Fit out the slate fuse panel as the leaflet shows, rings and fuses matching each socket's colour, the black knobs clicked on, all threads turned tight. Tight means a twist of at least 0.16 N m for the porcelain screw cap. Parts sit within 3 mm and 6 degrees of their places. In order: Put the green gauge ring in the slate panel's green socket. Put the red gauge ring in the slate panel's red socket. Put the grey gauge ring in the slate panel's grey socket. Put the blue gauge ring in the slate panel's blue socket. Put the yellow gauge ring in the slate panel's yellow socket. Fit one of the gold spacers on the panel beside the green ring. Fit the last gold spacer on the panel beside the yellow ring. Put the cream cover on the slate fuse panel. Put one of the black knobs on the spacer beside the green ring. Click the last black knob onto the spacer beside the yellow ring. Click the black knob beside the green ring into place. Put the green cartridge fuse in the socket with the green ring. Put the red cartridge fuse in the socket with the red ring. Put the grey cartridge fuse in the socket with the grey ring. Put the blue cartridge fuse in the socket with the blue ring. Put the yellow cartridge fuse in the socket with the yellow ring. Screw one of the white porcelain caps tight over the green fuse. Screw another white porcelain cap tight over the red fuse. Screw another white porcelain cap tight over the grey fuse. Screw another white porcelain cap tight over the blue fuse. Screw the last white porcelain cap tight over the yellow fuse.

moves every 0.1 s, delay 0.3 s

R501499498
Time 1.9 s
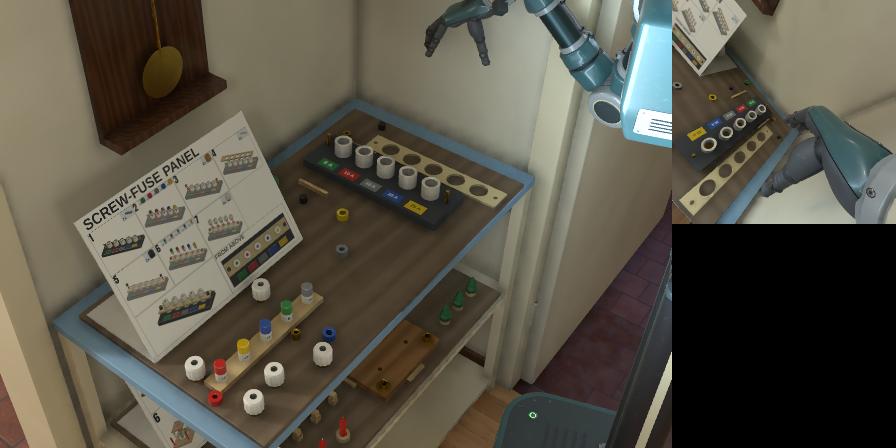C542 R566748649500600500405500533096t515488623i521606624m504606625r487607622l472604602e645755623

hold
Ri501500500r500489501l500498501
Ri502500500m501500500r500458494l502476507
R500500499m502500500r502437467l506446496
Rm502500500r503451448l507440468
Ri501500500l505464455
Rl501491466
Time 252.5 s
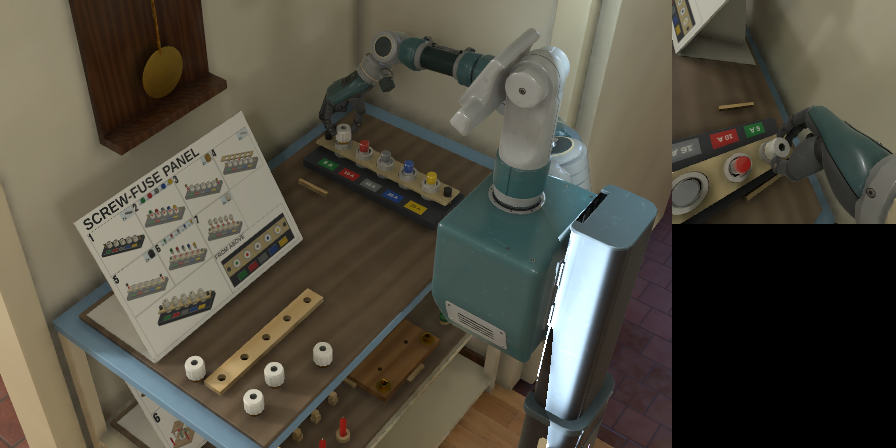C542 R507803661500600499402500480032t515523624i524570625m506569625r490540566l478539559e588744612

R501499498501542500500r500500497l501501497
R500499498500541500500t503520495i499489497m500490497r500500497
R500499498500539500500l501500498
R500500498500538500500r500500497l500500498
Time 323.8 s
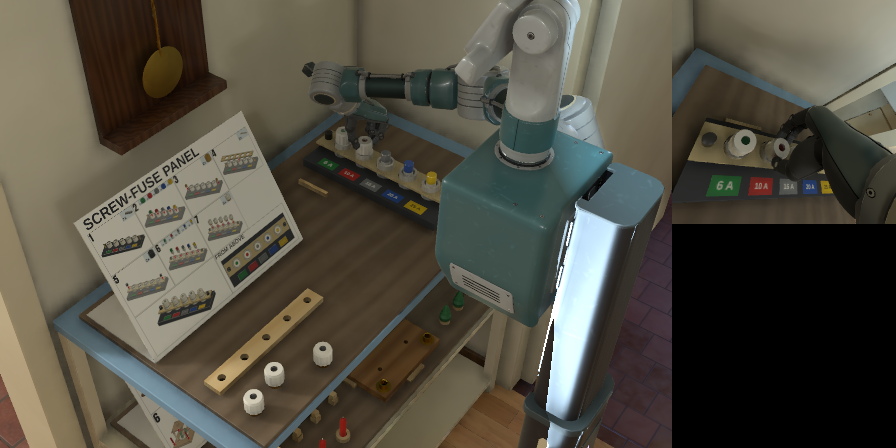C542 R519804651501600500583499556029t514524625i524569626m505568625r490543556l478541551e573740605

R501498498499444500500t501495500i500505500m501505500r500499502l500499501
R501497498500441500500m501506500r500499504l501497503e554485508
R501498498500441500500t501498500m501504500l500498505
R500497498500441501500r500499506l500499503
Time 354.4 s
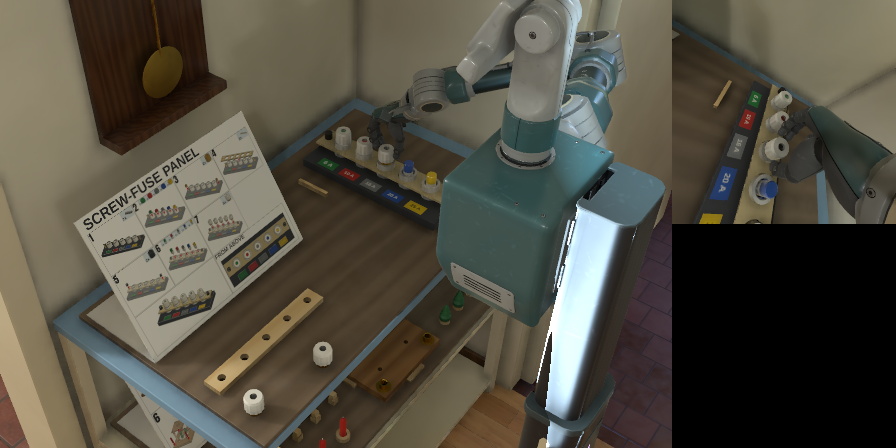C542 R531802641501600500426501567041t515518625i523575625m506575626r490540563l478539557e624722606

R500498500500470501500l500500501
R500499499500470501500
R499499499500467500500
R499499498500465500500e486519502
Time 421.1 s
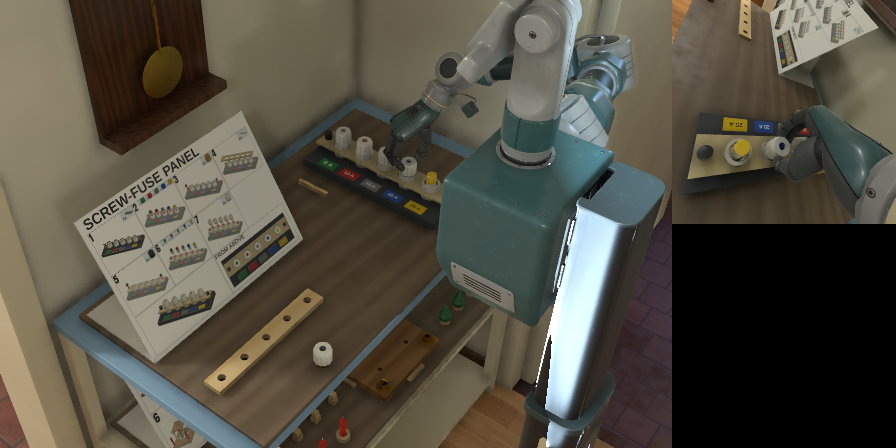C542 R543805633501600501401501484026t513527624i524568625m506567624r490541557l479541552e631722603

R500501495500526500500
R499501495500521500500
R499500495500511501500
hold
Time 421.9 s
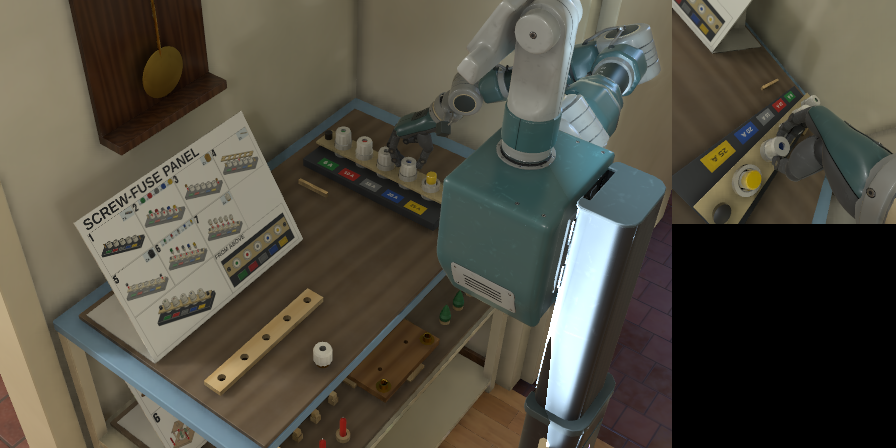C542 R543805633500600501406500534026t514527624i524569625m506567624r490543556l478541551e635718601

R499501496500521500500
R499501496500527500500
R499501497500527500500t508532487
R499500497500521500500
Re500507499
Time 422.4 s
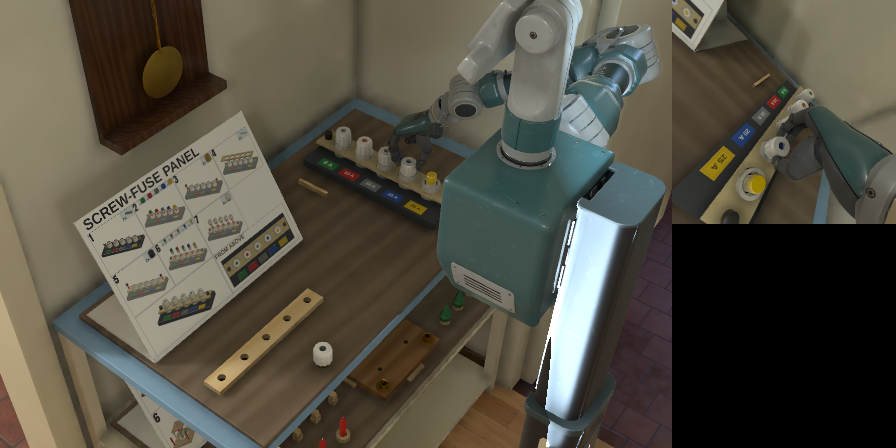C542 R543805633501600501419500558026t515527624i524569625m506567624r490543556l478541551e635718601

R499500498500503501500
hold
hold
R499500498500510500500
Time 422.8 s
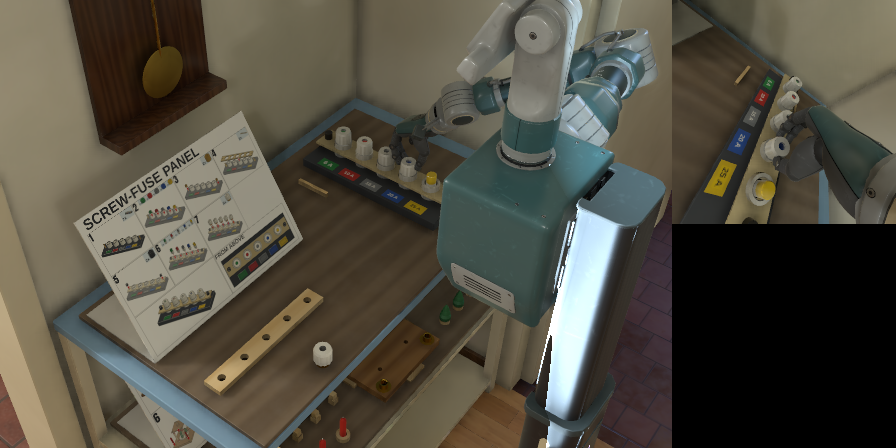C542 R543805633500600500427500569026t513527624i525568625m506567624r490543556l478541551e635721601

R499500498500517500500t511532487i496483495m499487495
R499500498500515500500
hold
Rt515532487i497484495m500486495
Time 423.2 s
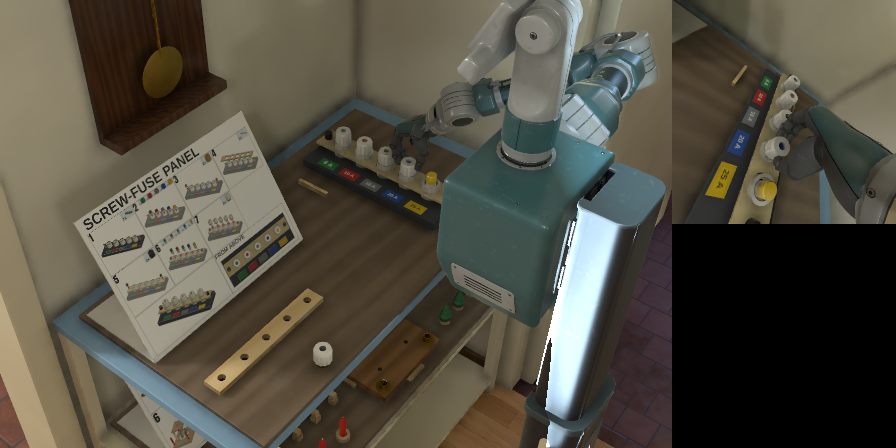C542 R543805633500600500435500576026t511528623i525568625m506567624r490543556l478541551e634722601

hold
hold
R500500499501510500500
R500500499501517500500
R500500499500515500500t515532487
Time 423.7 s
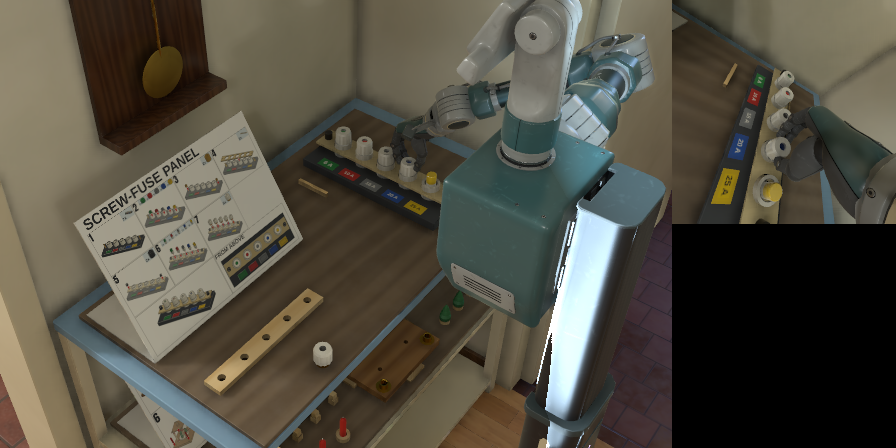C542 R543805632500600500439500579026t512527624i524568625m506568625r490543556l478541551e634723601

R501500500500508500500
Rt518533486m499485494
hold
hold
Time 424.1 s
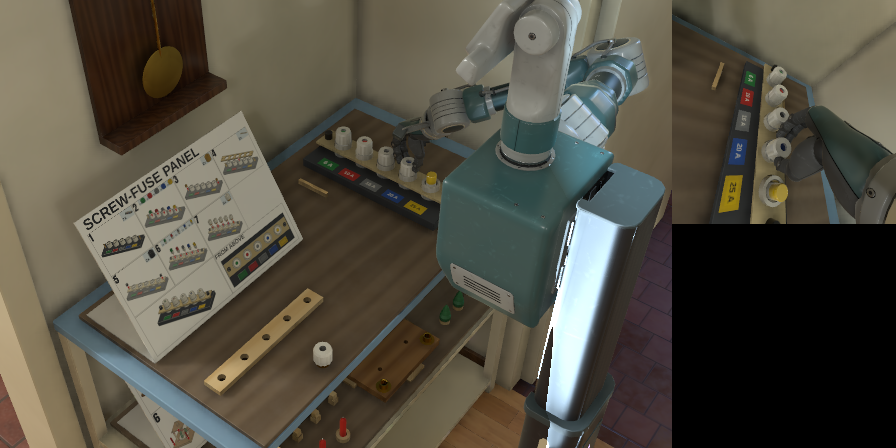C542 R542805632500600500452500588025t511527624i525567625m506568625r490543556l478541551e632725602

hold
Rt513527490i497487496m499488495
Rt506511498i498495499m500495499
Rt500499500i500501500m501500500
Rm500501500
Rt501499500i500502500m500502500
Rt501499500i500502500m500503500
Rt501495500i500505500m500505500r500499501l500500501
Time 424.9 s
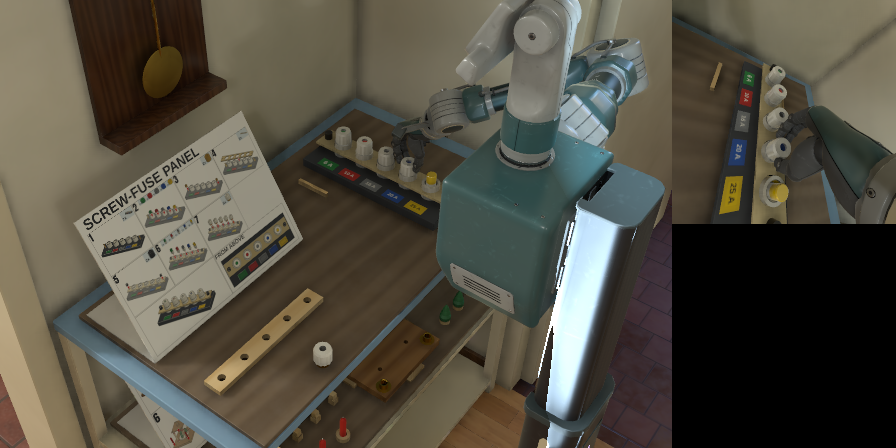C542 R543805633500600500453500588030t511525624i525569625m506569625r490543556l478541551e632725602

Rt502492500i499507500m500505500r500498504
Rt503495500i499504500m500502500l500498505
Ri499500500r500499506l500499503
Rr500499505l501498504
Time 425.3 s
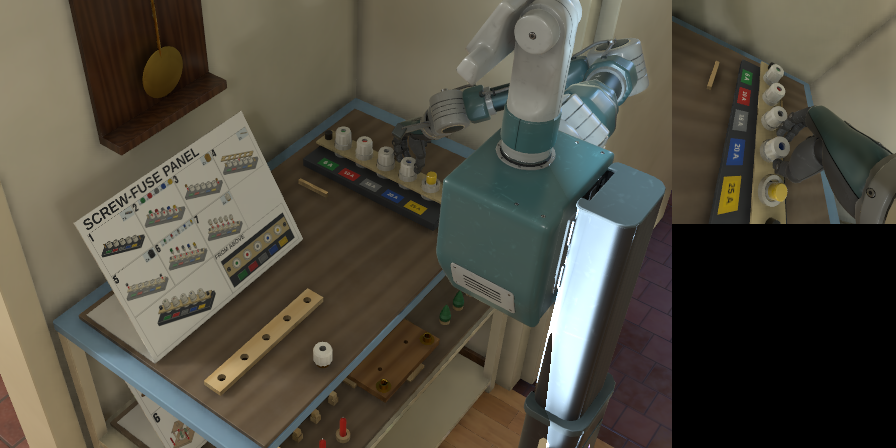C542 R543805633500600500453500588042t513519624i525576625m506575625r490541558l478541552e632725602

Rr500499504l501499503
Rr500500502l501499503
Rr500500502
Rl500500501
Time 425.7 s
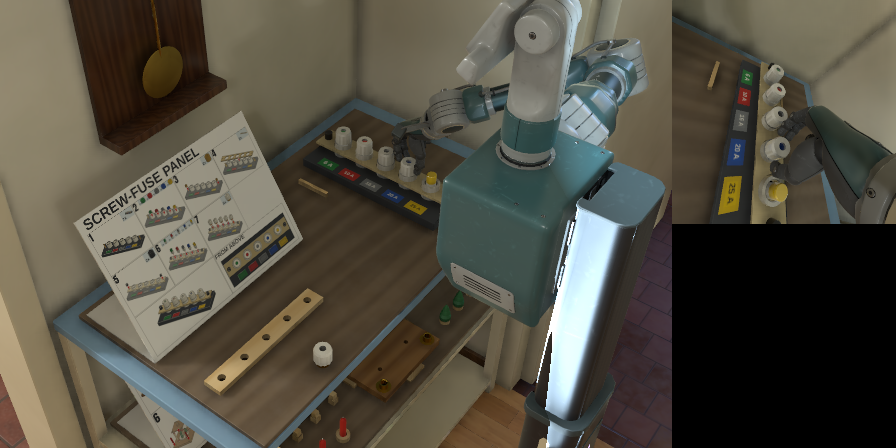C542 R543805633500600500453500588042t514518624i524575625m506575625r490540564l479539557e632725602

Rl500500501
R500495498
R500485498
R497476492500498500500i499501500m500501500
R491473480500493500500
R484478465500488500500
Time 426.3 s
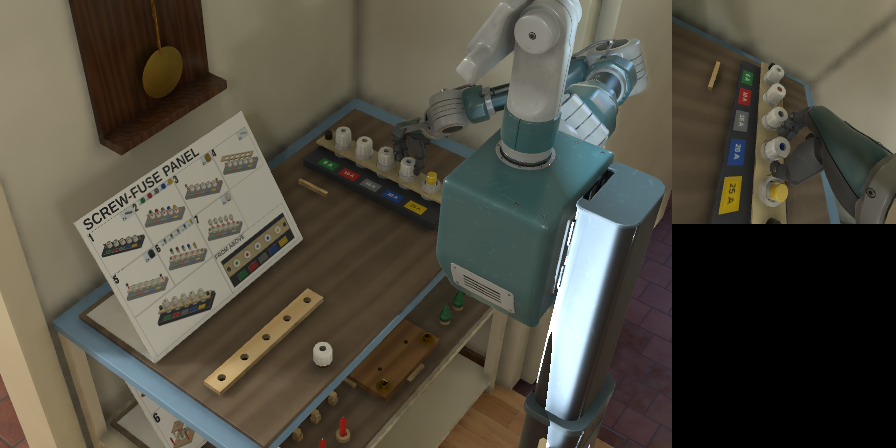C542 R543804632500600500453500588042t514518624i524574625m506575625r490540566l479539559e633724602

R477487454500483500500
R472496448500481499500
R469501447500480499500
R468503447499480500500t501499500i500501500m500501500
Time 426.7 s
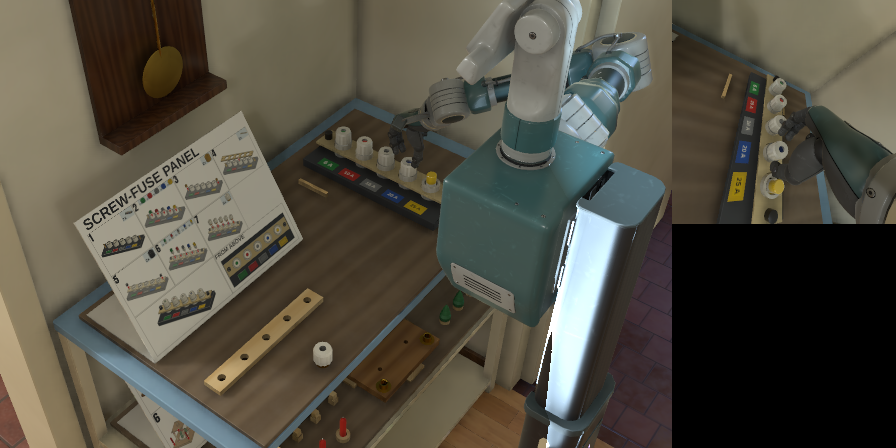C542 R539795624500600501444499583042t514518624i523575625m506575625r490540566l479539559e633723602

R467503448499479500500e477520505
R467504448500479500500
R467504449500479500500
R468505448500479500500t500499500i500501500m500501500
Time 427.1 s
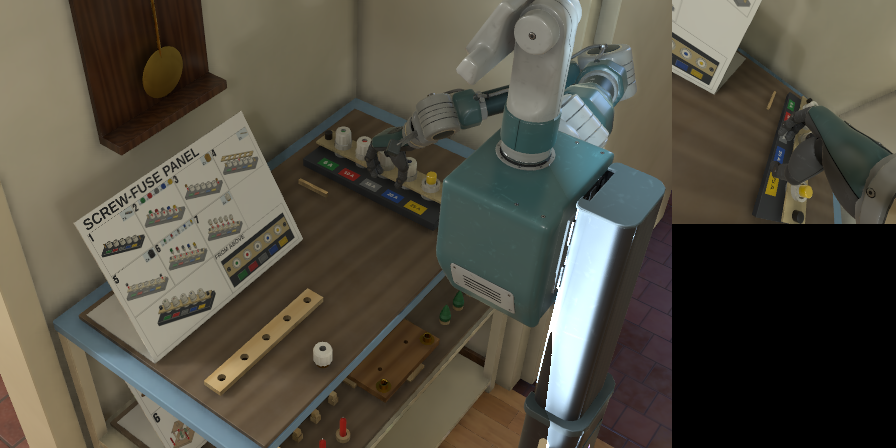C542 R525795600500600500421500561044t515518624i523576625m506576625r490540566l479539559e625732604

R469504448500479500500
R470504447500480500500
R471504446499480500500
R473504445499480500500t500499500i500501500m500501500e462519496
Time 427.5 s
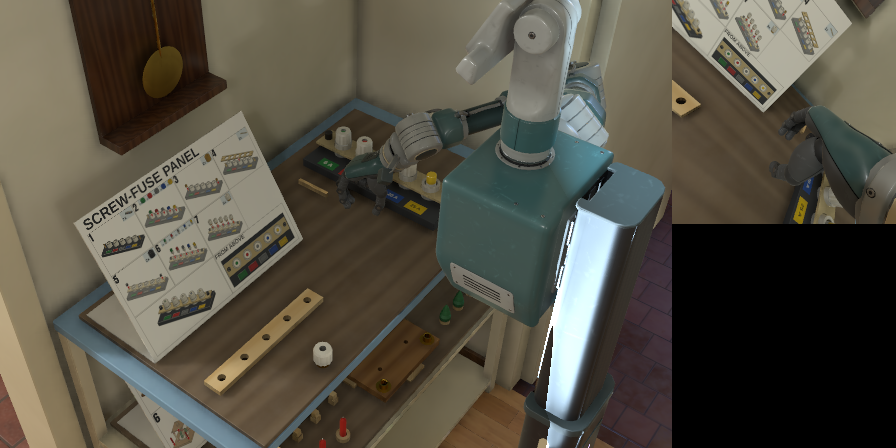C542 R513797583500600501408500539045t515517624i523577625m506577625r490540566l479539559e611743604

R476504444500480501500e461517494
R480504443500481501500e463516492
R483504441500482500500
R487504440500483500500
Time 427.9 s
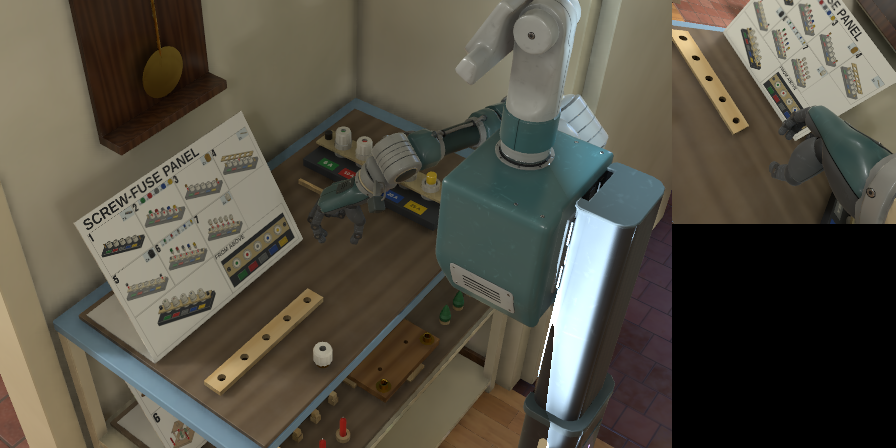C542 R501798558500600501400500508047t515516624i523578625m506578625r490540566l479539559e595752602

R491505439500483500500
R496507440499484500500
R501510440499486500500
R504514447500489500500
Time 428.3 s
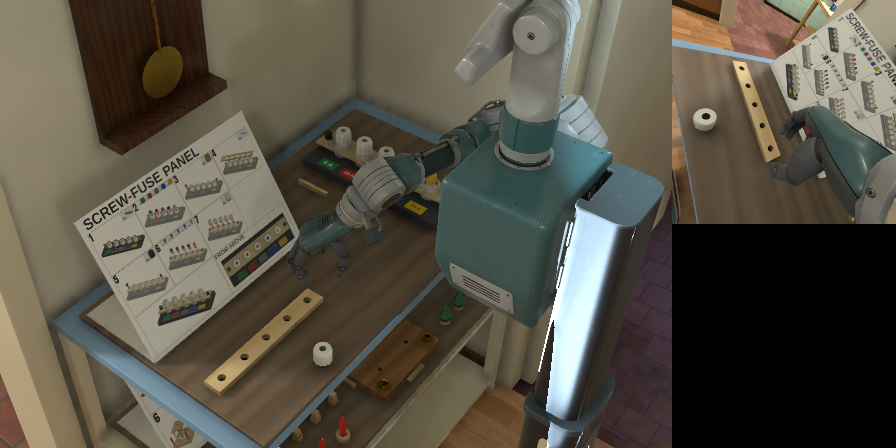C542 R495800535500600501401500484047t515516624i523578625m506578625r490540566l479539559e580759596

R506518460500492500500e487514483
R504517476500495500500
R502510489
R501503496
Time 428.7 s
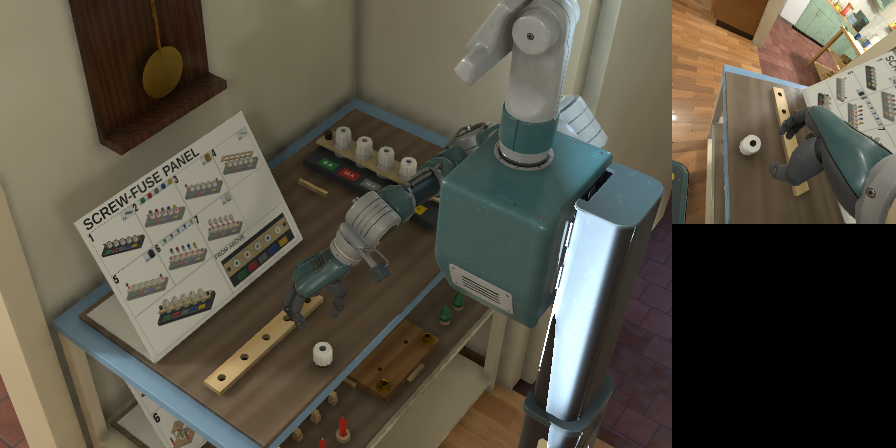C542 R496805514500600501405500468047t515516624i523578625m506578625r490540566l479539559e571766587

hold
hold
hold
hold
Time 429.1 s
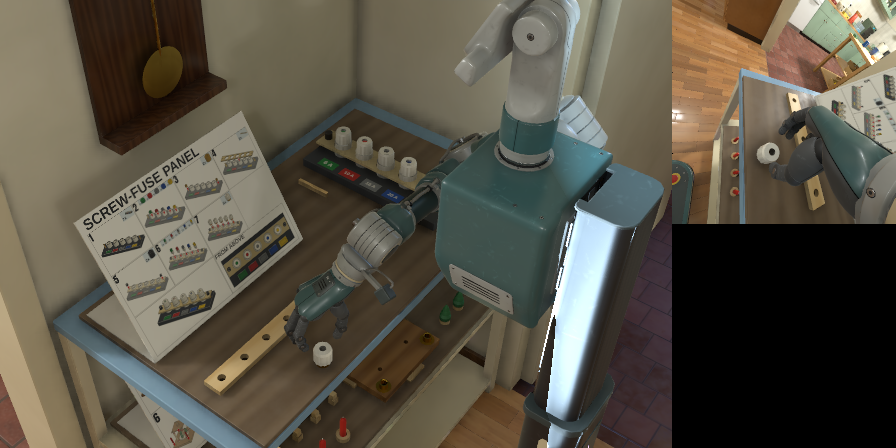C542 R497808511500600500406500466047t515516624i523578625m506578625r490540566l479539559e570768586

hold
R502508499
R503515498
R503520498
R501518499
R500512499
R500505499
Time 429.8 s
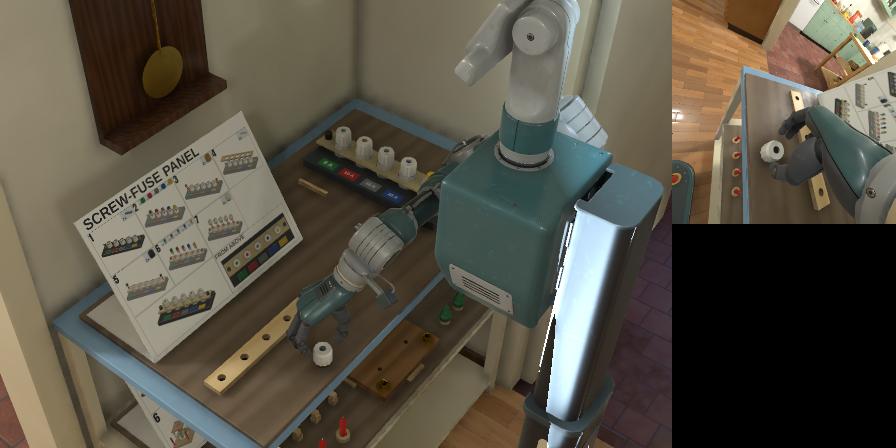C542 R498814511500600500406500466047t515516624i523578625m506578625r490540566l479539559e572769585

hold
hold
hold
Rt500505500i500495500m500495500
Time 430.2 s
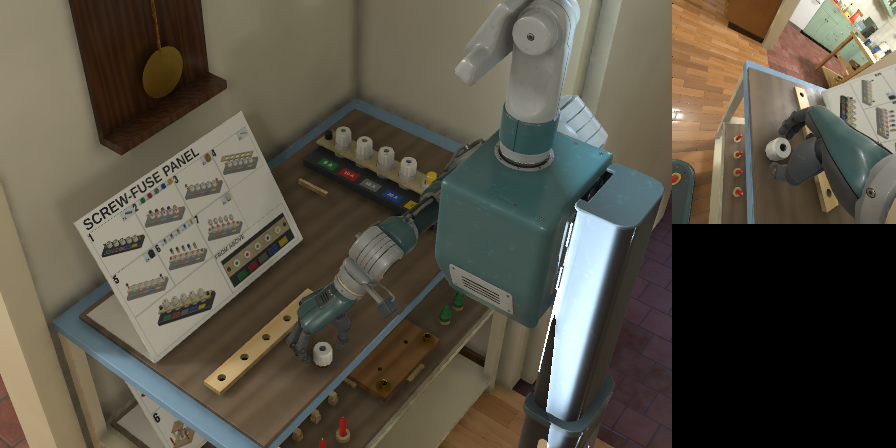C542 R497816511500600500406500466047t515516624i523578625m506578625r490540566l479539559e574770584

R500500499t500511500i500489500m500489500
Rt500511500i500489500m500488500
Rt500501500i500501500m500499500
Rt501506499i500500499m500500499r500500499l500501499
Rt501514497i499496499m500496498r500500497l501500497
Rt501511497m500495498l501500497
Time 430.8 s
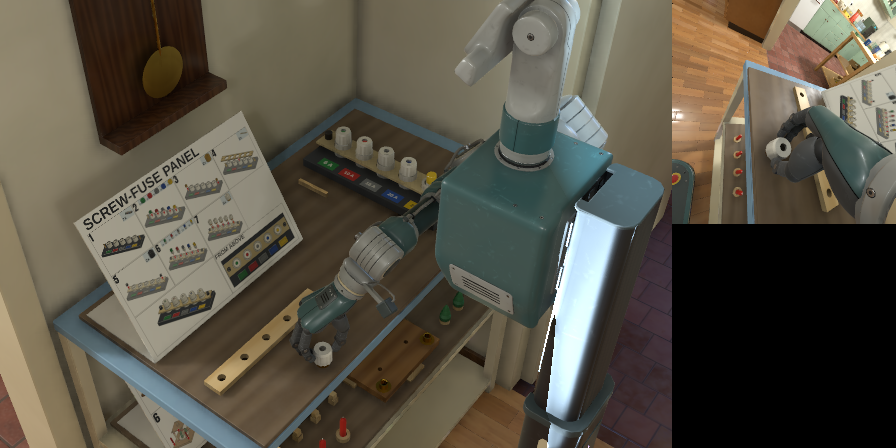C542 R497816511500600500406500466031t515523624i524569625m506569626r490540566l479539559e574770584

Rt501511498i499493499m500493498r500500497l501501497
Ri500492499r500500497l501500497
Rr500500497l500500498
Rr500500497l500500498
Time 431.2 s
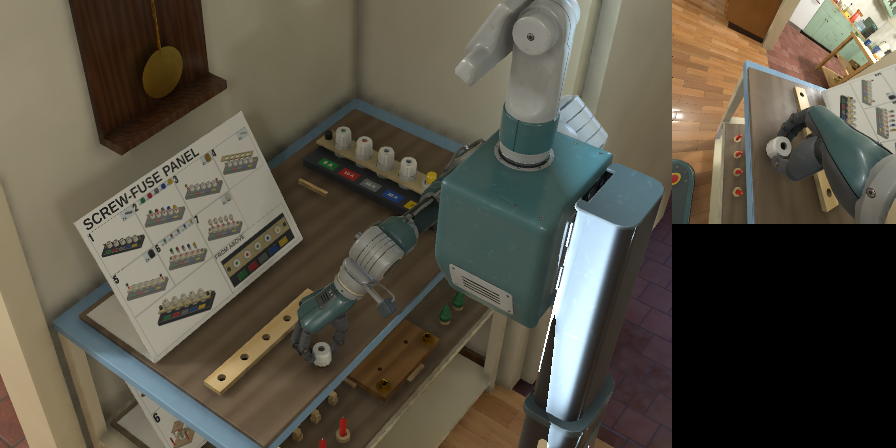C542 R497816511500600500406500466028t515527623i523570625m506570625r490540563l479539556e574770584

hold
Rt501512497r500501497l500501498
hold
Rt501515496i499492498m500492498
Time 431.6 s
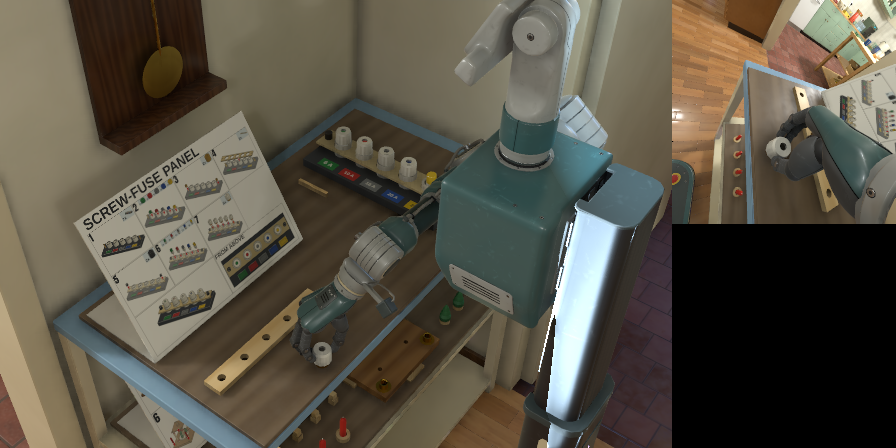C542 R497816511500600500406500466028t515526624i524569625m506568625r490540559l479540553e574770584

Rr499501499l500501499
R501501499t501515496
Ri498492498r500501499l500501499
Rr500502499
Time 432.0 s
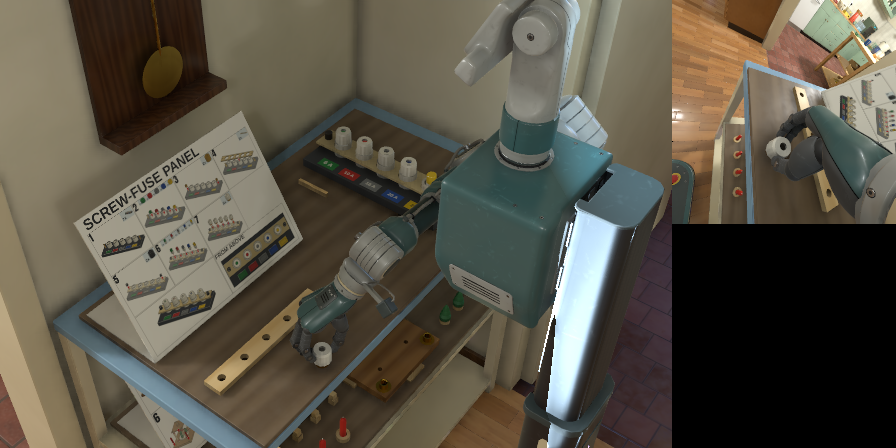C542 R497816511500600500406500466027t515526624i524568625m507568625r490541557l478541551e574770584

Rt502516496
Ri499491498
R500499499t502518495i499490498m499491497
R500491499t502519495m499490497
R501481501500499500500
R506474512500495500500m500491497
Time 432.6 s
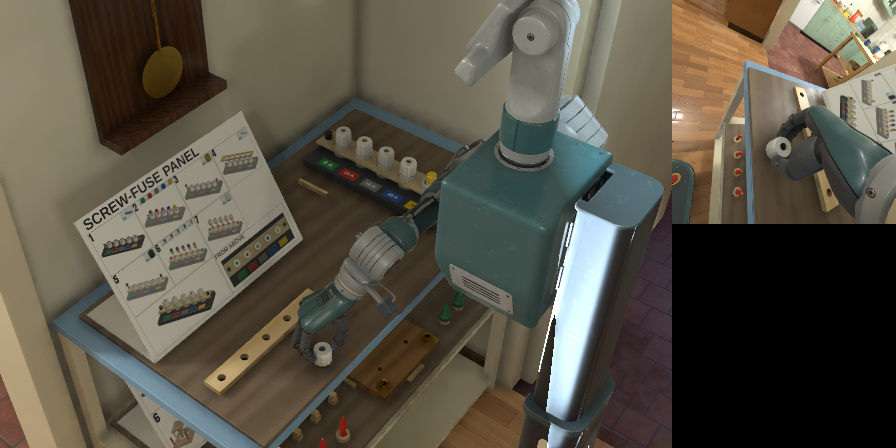C542 R498816511500600500406500466027t515526624i524568625m506568625r490543556l478542551e574770584

R513474525500491500500e513470531
R520478538500487500500e526460540
R524482545500484500500e534454540
R525487548500482500500e539450537
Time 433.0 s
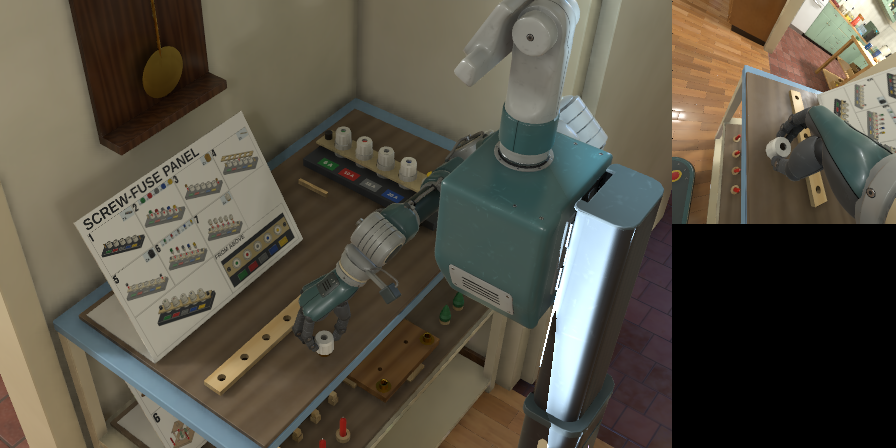C542 R501806518499600500409500458027t515526624i524568625m506568625r490543556l478542551e575764591

R525489548500481500500e540450530
R525490548499481499500
R525491549499482499500
R525491550500482500500
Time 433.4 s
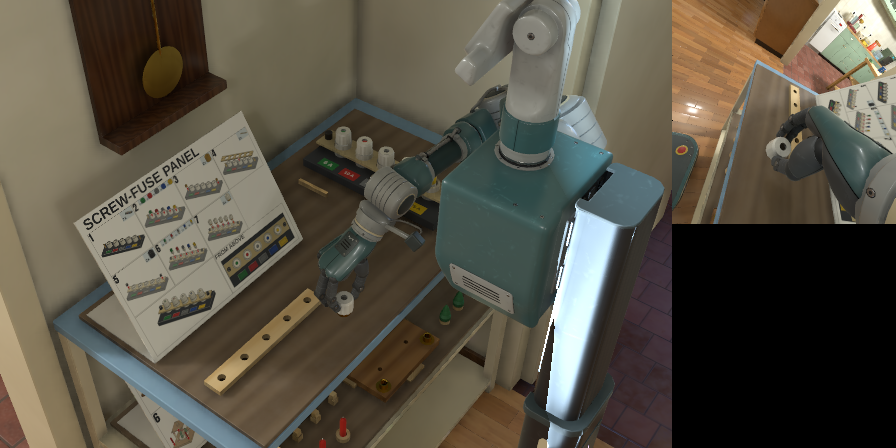C542 R510802536499600501420500440027t515526624i524568625m506568625r490543556l478542551e590745605

R525491549500482500500
R525491549500482499500
R525491549499482499500
R526491549499481500500
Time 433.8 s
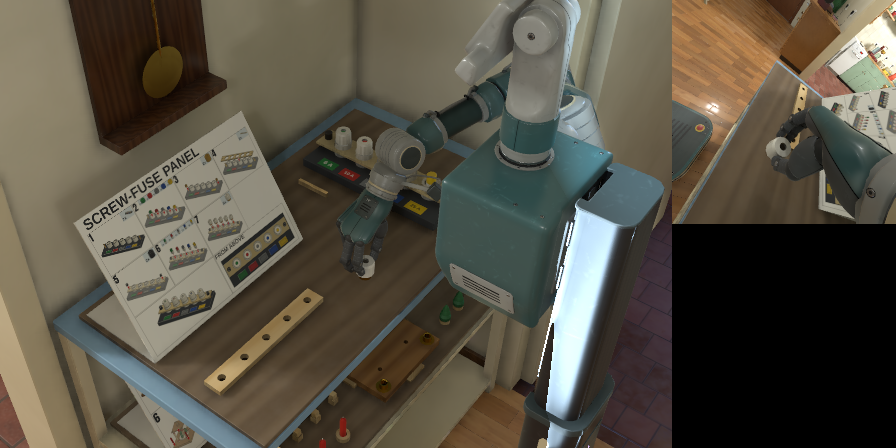C542 R520798556499600501438500422027t515526624i524568625m506568625r490543556l478542551e605730610

R526490549500481500500
R525491549501481500500
R525491549500481499500
R525492549500482499500e505491500
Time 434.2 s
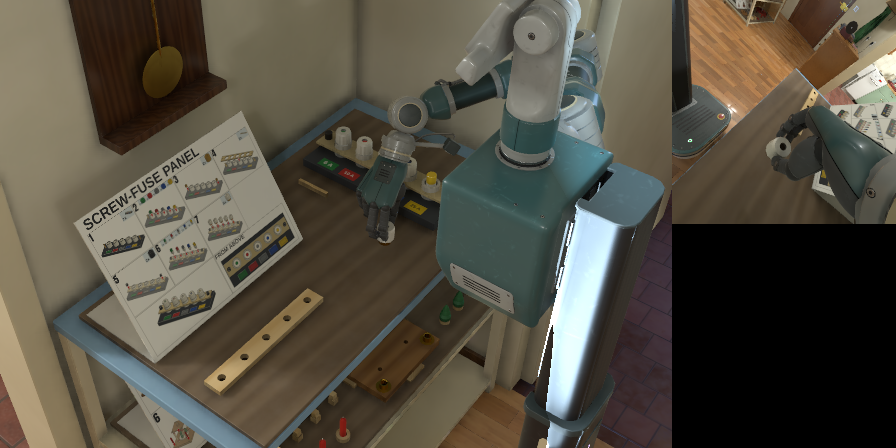C542 R530795576499600500459499409027t515526624i524568625m506568625r490543556l478542551e615724609

R526492549500482499500
R526492550501481499500
R526494549501481499500
R526497549501481499500
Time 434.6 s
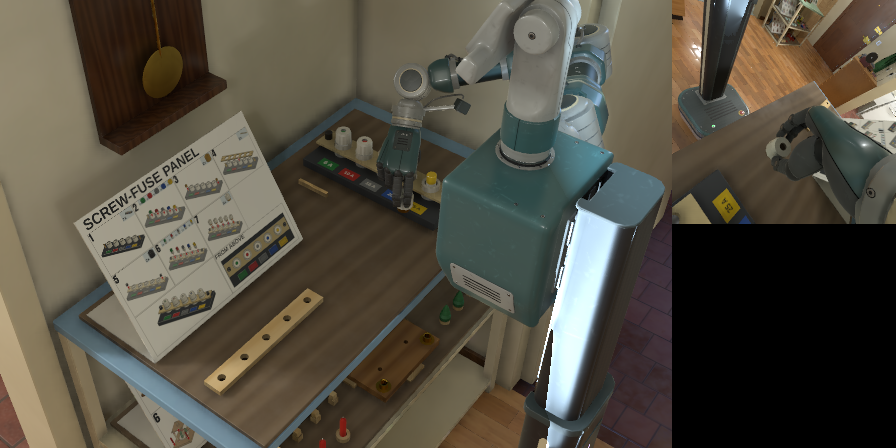C542 R540791596498600499483499401027t515526624i524568625m506568625r490543556l478542551e618721609

R525501548501482499500
R520507538501486499500
R514512525501490499500
R508511512
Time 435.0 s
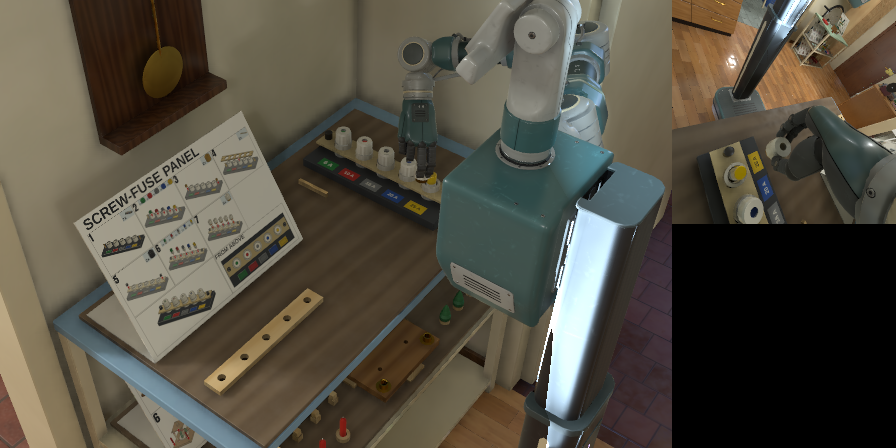C542 R551790619498600499511499401027t515526624i524568625m506568625r490543556l478542551e616721609

hold
Ri498489497
hold
hold
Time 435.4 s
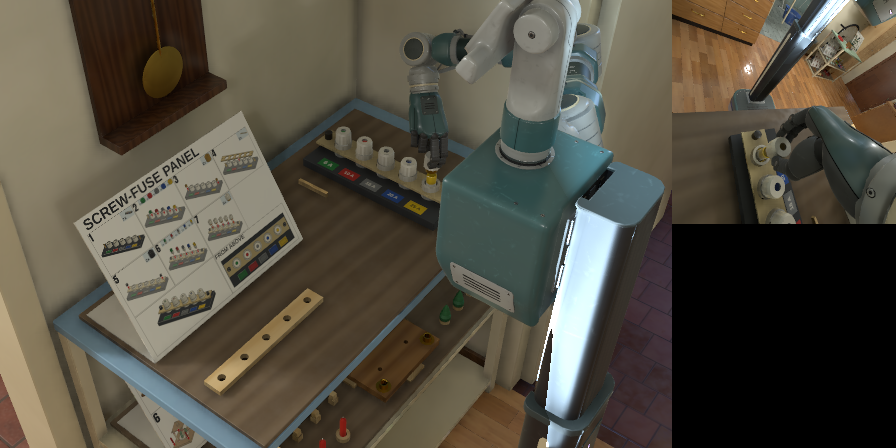C542 R554794624499600499517499401027t515526624i524568625m506568625r490543556l478542551e614722610

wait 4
R499498498
hold
hold
hold
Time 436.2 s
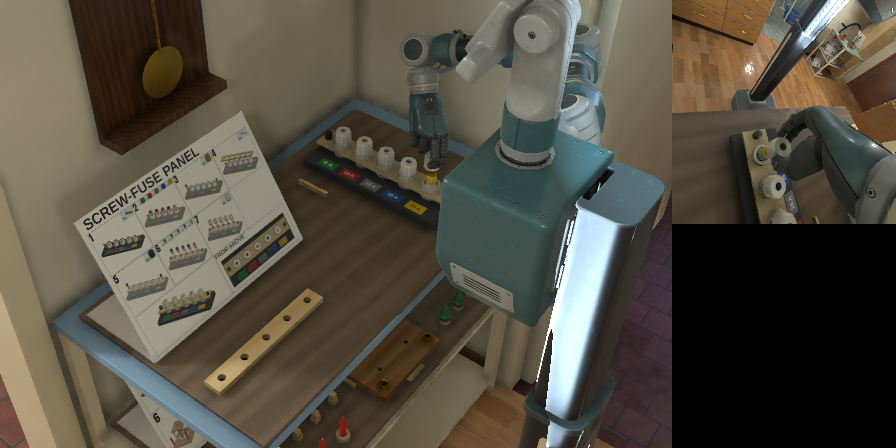C542 R554794624499600500517500401027t515526624i524568625m506568625r490543556l478542551e613722610

R501504500e497499501
R502509501
R501513500
R501514499
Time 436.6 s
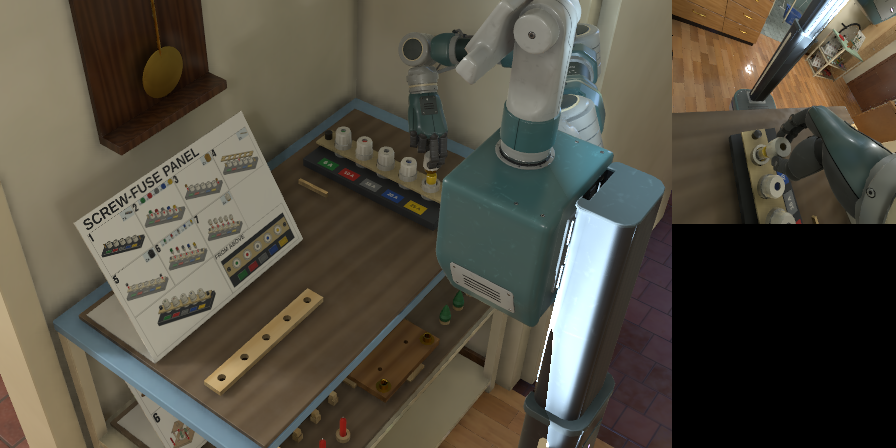C542 R553794624499600500517500401027t515526624i524568625m506568625r490543556l478542551e613722610

R500513499
R500511499
R500508498
R501507498
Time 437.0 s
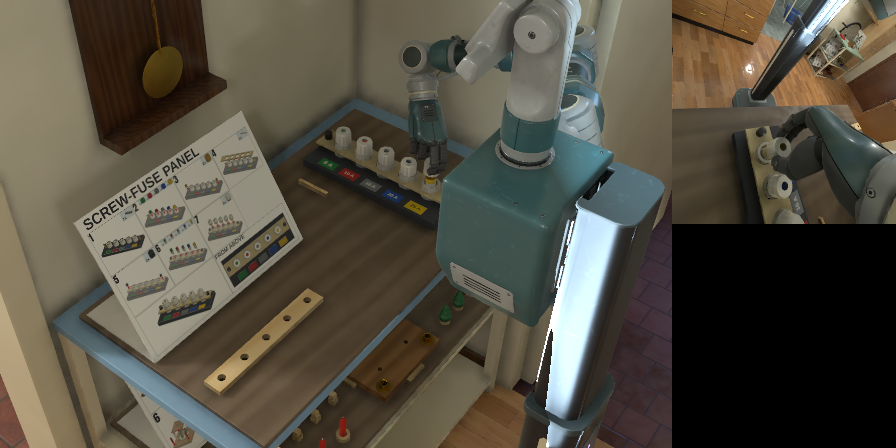C542 R554800624499600499517500401027t515526624i524568625m506568625r490543556l478542551e612724610

hold
hold
hold
hold
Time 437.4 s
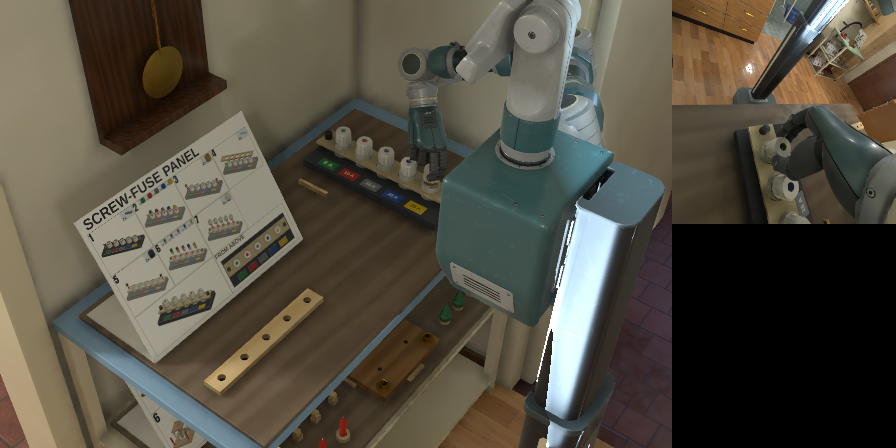C542 R554802624499600499517500402027t515526624i524568625m506568625r490543556l478542551e611725610

hold
R499500499500522500500
R499500499500545500500
R500500499500559500500
R500500499500560500500
R499500499500560500500
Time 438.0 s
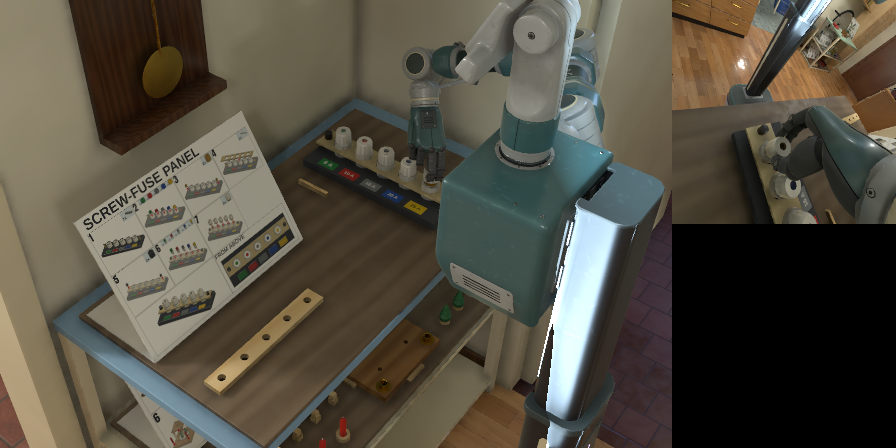C542 R554803624500600500489500401027t516526624i524569625m506568625r490543556l478542551e616724609

R499500499500559501500m500492498
R499500499501556501500
R500500500501552500500
R499500500500543500500
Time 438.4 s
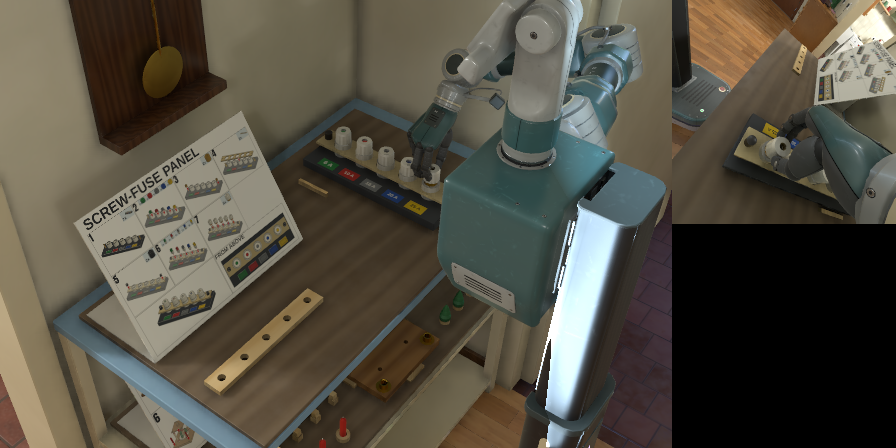C542 R554803624500600500414500448027t516526624i524568625m506567625r490543556l478542551e633718603

R499500500500533501500
R499501500501526501500
R499501500501523500500
R499501500500522500500
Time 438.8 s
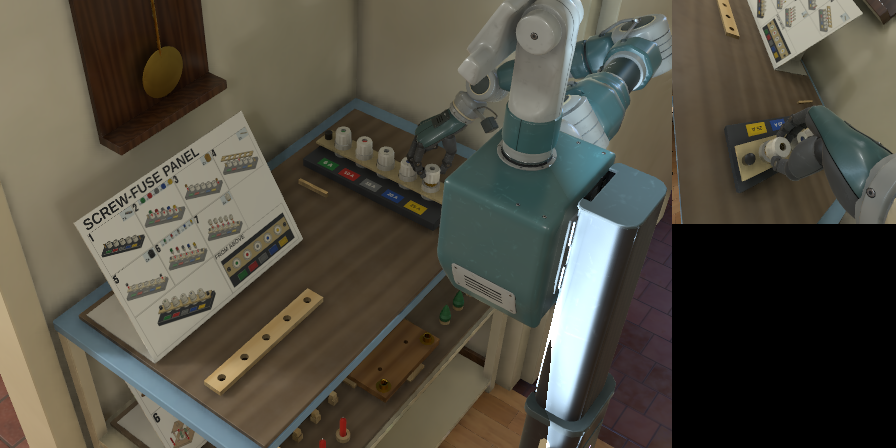C542 R554803624500600500400500501027t516526624i524568625m506567625r490543556l478542551e641711598

R499501500500522500500
R499501500500523500500t500520494m500493498
R499501500501523500500
R499501500501523500500
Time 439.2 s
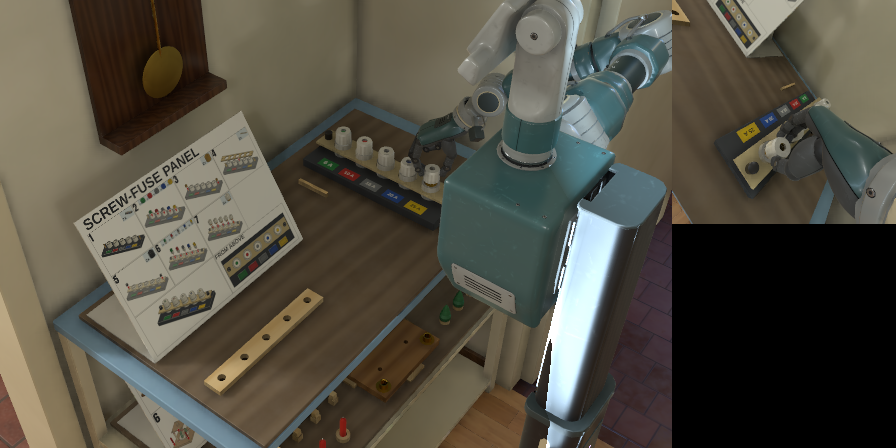C542 R554803624500600500404500527027t516525624i524568625m506567625r490543556l478542551e643709597

R499501501501523500500
R500501501500525499500
R500501501500533499500
R500501501501543499500t504521494i499491497
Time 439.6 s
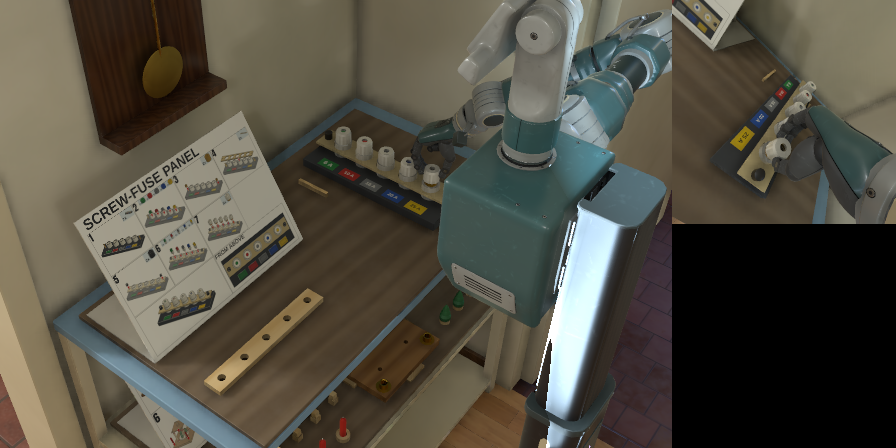C542 R554803623500600500417500555027t513525624i524567625m507567626r490543556l478542551e643709597

R500501501501551500500
R500501501501556500500e470524517
R500501501501559499500
R500501501500560499500
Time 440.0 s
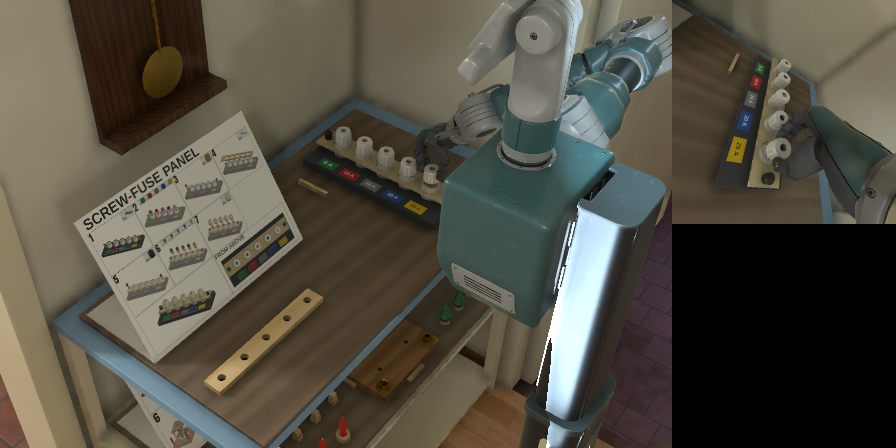C542 R554803623499600500466500594027t513525624i524567625m507567626r490543556l478542551e639714600

R500501501500560499500t505521494e455526515
R500500500500560499500
R500500500500546498500
R500500500500524498500
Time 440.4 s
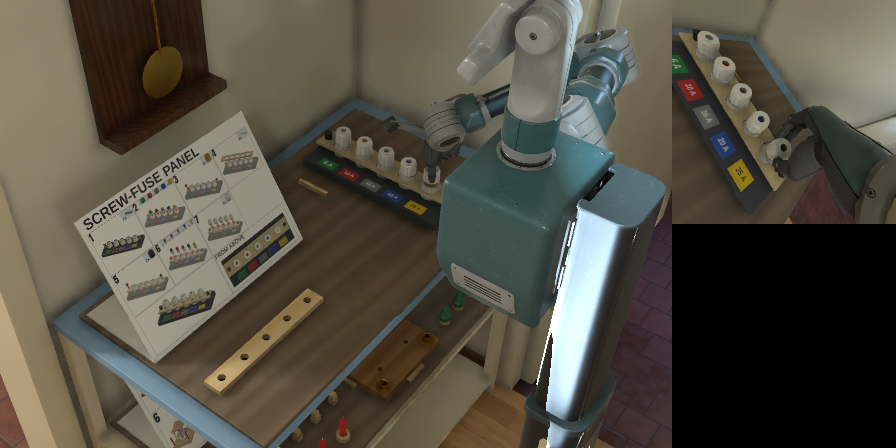C542 R554803624499600500545501589027t513525624i524566625m507567626r490543556l478542551e623725606

Rt507521494m500492497
hold
hold
R500500500
